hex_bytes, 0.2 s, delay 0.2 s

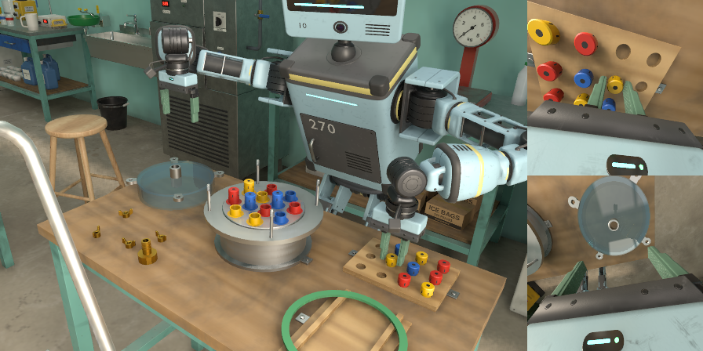R -238 426 1294, 0 100 0, -79 0 62, 110. L 309 635 889, -1 100 0, -80 -1 60, 31. Base. Camera 1522, 1 43 90, 100 -1 0

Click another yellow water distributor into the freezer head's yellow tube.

8008008008008008000008027FF7BA800800800DC4800800800
